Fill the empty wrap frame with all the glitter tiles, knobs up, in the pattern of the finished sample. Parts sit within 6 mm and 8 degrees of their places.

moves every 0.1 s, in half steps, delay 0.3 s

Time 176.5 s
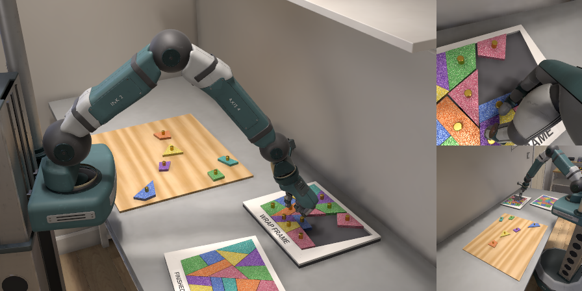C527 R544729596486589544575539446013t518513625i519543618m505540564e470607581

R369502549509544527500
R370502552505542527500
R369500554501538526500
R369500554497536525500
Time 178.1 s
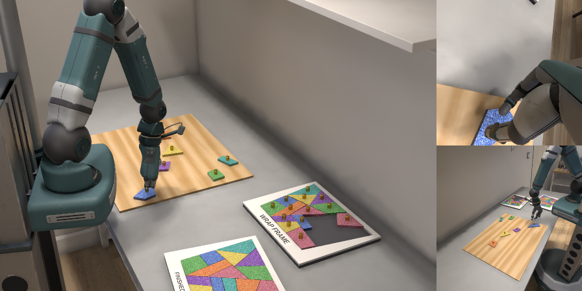C527 R441729637489592538489536408013t518514625i519543618m505540564e429588614

hold
hold
hold
hold
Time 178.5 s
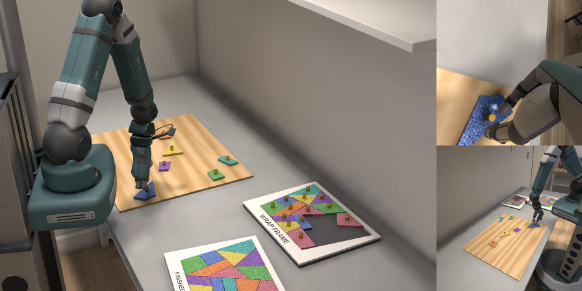C527 R435732639489594533490532406013t518514625i519543618m505540564e426591620

hold
R499504502
R499512502
R499516502
R500518500
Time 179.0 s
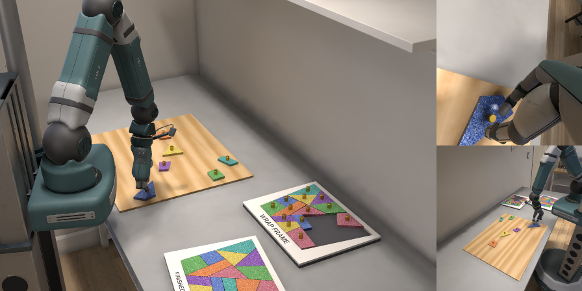C527 R436732639488594533490532406013t518514625i519543618m505540564e426591620

R500514500
R500510500
hold
R500502500
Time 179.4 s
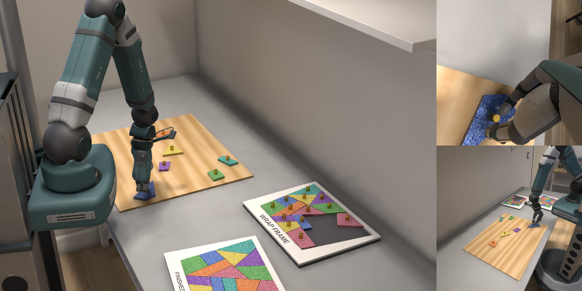C527 R436735639488594533490532406013t518514625i519543618m505540564e427593623

hold
hold
Rt501508500i501499499
Rt500507500
Rt500507500
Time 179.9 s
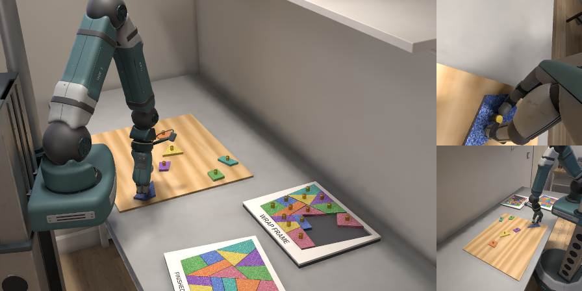C527 R436736640488594533490532406013t518514625i519543618m505540564e428594624

Rt500508500i500498499
Rt500508499i500497498
Rt501507499
Rt502506499i500496498
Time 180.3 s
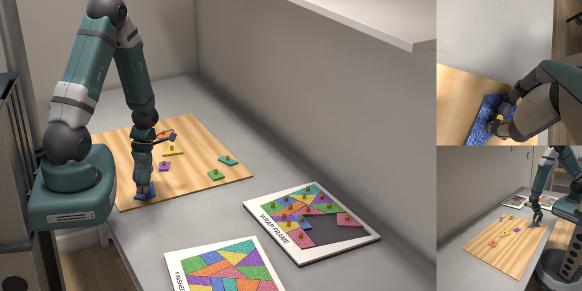C527 R436736640488594533490532406007t519520625i520543617m505540564e428594624

Ri501495497
hold
hold
R505486498
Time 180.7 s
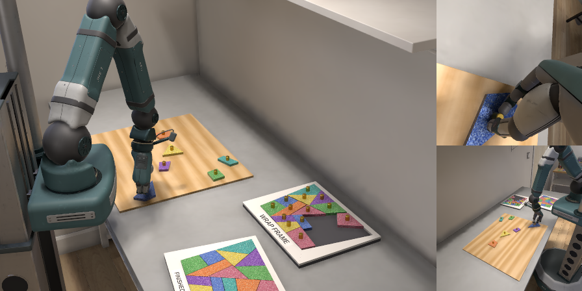C527 R436736640488594533490532406005t519522625i519543617m505540564e428594624

R515470493504498501500
R537452482509494503500
R560442471515492506500
R582452462519488507500
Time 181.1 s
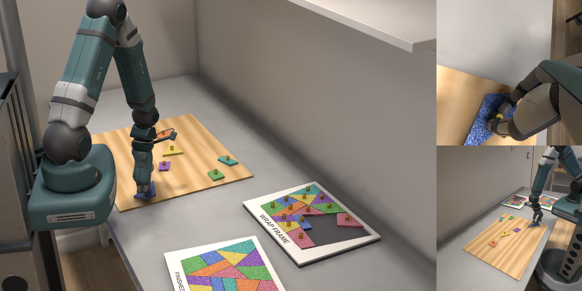C527 R436734639488593534490533406005t520521625i519543617m505540564e428593623

R597472457522482504500
R605490454523476500500
R607500454522472498500
R606504456519470494500
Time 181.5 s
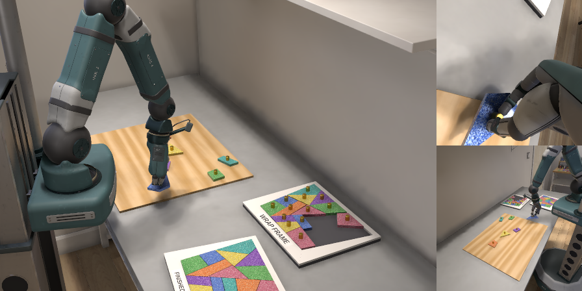C527 R451724633481588543495543410005t520521625i519543617m505540564e431586608

R609504459518466492500
R609504459517460489500
R611504460514456486500
R613502461512452485500
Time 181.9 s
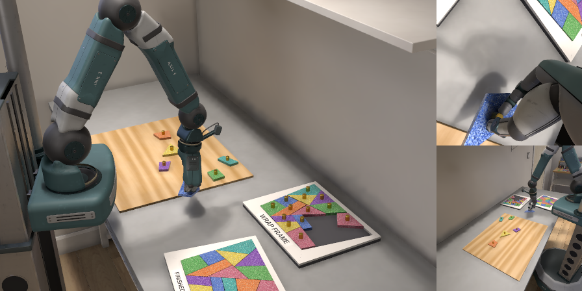C527 R473723622473581552514557419005t520521625i519543617m505540564e441586598

R615502460508448484500
R615502460506446483500
R615500460503444482500
R615498461501440481500
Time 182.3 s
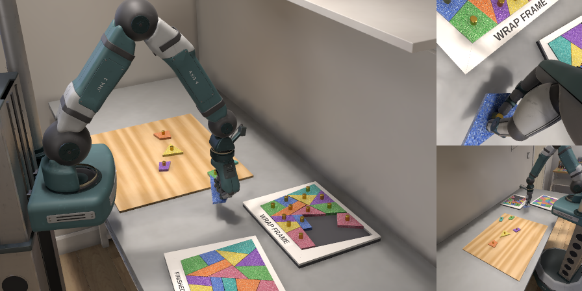C527 R496724613463579549543561434005t520521625i519543617m505540564e451591591

R614498463496436482500
R614498463494436481500
R611498465492436480500
R609498466490434481500
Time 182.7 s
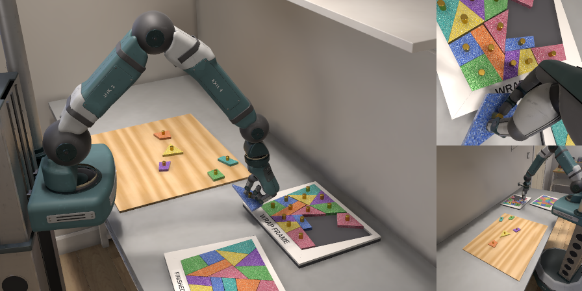C527 R520723604455583532573555460005t520521625i519543617m505540564e461597586

R609498466488432481500
R608498468484432479500
R605498469482432480500
R601500469480432480500
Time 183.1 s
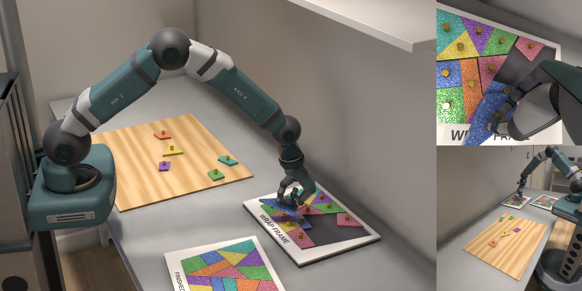C527 R546723595458591502591542501005t520521625i519543617m505540564e472609583

R599508469479434482500
R585526472480444484500
R568544478482454485500
R542542486487470489500
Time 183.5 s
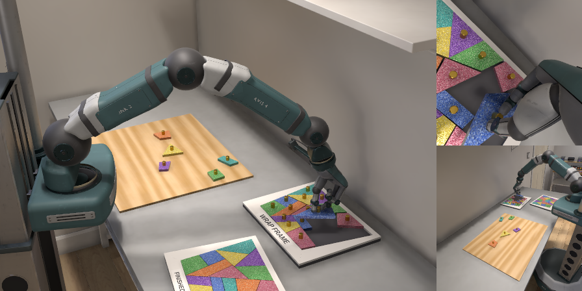C527 R565723588474594476587533536005t520521625i519542617m505540564e478618581

R522530493494484493500
R507516498497494497500
R502506501
hold
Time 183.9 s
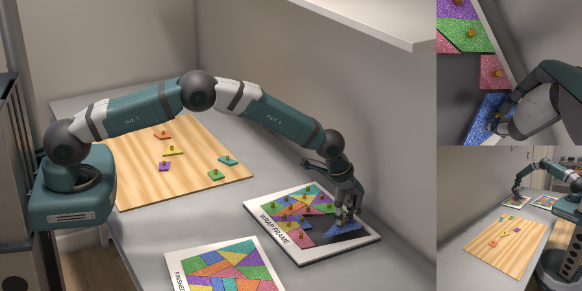C527 R578730583491591461577532556005t520521625i519542617m505540564e484632580

hold
R499506502502502501500t501506499i500498499
R499512502502504501500t501504499i500499499
R497514501
R500512500
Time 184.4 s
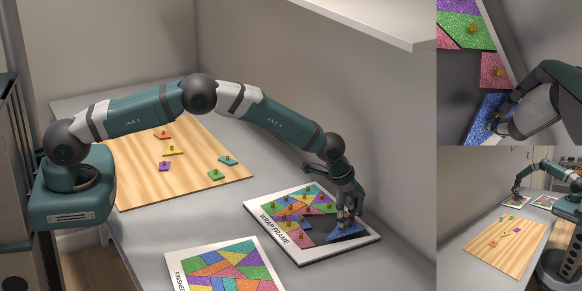C527 R579731583492591460576531557005t520521625i519542617m505540564e485633580

R503510499i501497499
R505510498t500504500
R510504497
R514498497
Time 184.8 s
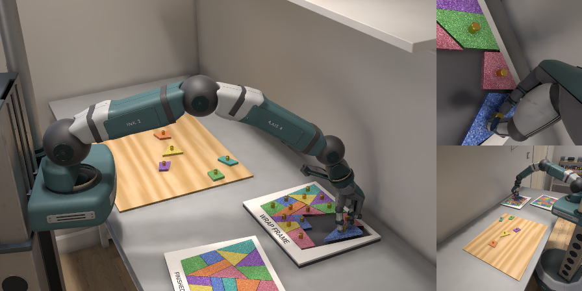C527 R579734583491592461577531556005t521522625i519544617m505540564e485635580

R520496499
R522498499
R519500501
R515500499500500500500
